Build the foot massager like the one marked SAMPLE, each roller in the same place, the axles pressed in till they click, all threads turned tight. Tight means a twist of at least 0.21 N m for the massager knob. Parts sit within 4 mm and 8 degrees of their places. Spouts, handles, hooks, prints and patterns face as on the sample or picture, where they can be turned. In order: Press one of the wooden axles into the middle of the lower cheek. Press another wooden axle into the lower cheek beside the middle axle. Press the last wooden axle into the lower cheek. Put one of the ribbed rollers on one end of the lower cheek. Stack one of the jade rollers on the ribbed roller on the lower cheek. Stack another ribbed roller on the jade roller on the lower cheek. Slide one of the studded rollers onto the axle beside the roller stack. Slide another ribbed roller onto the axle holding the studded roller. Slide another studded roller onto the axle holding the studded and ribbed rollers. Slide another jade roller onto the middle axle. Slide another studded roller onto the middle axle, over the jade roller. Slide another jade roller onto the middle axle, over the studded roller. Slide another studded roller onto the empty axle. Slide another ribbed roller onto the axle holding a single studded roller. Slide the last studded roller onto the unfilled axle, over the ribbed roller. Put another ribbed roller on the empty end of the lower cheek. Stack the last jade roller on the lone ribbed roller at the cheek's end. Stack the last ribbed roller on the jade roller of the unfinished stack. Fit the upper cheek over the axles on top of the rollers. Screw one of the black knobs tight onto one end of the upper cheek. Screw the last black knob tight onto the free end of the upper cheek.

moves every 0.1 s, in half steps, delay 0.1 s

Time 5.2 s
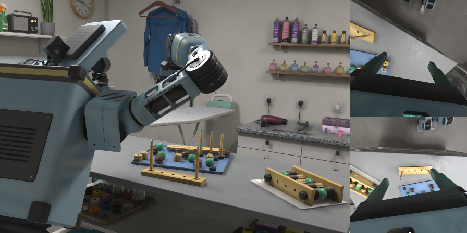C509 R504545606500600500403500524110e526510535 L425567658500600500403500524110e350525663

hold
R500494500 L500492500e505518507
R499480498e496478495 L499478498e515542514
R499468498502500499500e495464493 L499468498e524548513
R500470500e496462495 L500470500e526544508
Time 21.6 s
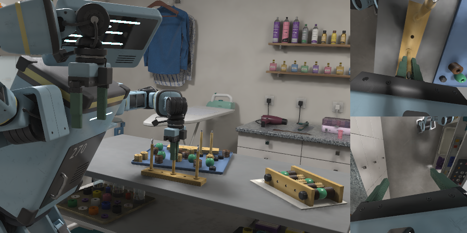C509 R458539464500600500523500597110e387503442 L505604638500600500542500591011e471551707

hold
hold
L500498500500500500525
hold
hold
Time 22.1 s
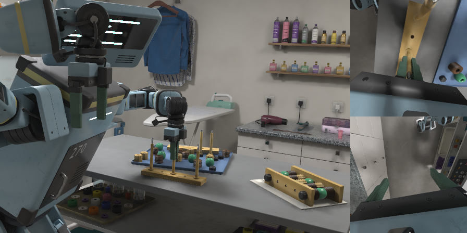C509 R458539464500600500523500597110e387503442 L505603638500600500542500591012e471550707

hold
L500498500
L500484500
L500464500
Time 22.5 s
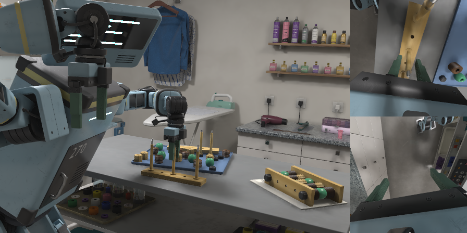C509 R458539464500600500523500597110e387503442 L505603638500600500542500591036e471550707

L502436499
L501416502
L507408514
L515412531
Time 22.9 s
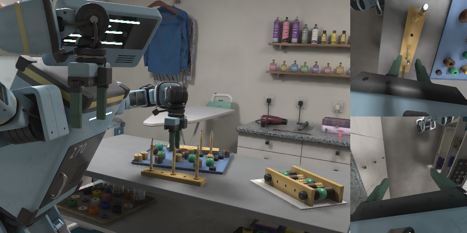C509 R458539464500600500523500597110e387503442 L505590638500600500542500591036e472548706

L527436554
L539462575
L546486590
L548502596
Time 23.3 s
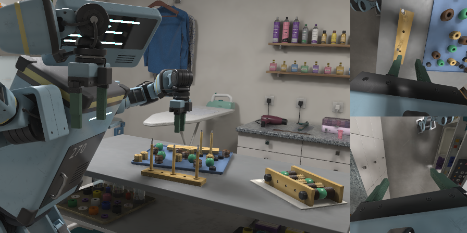C509 R458539464500600500523500597110e387503442 L510576649500600500542500591036e469546708

L550508595
L550508595
L551508597
L551508597
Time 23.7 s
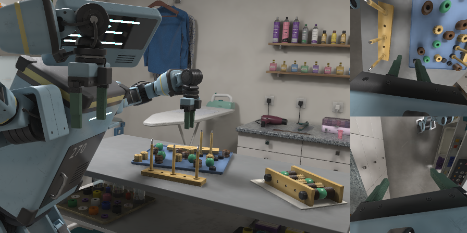C509 R458539464500600500523500597110e387503442 L521576669499600500542501591036e462547711

L551508597501500497500
L550510595
L552508596
L552508594
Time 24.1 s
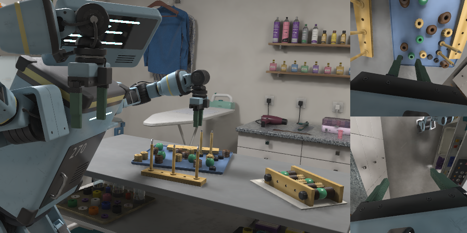C509 R458539464500600500523500597110e387503442 L531578690500600499542501591036e461547711

L552510596
Re501500502 L552510594e539494484
L549510591
L549508591
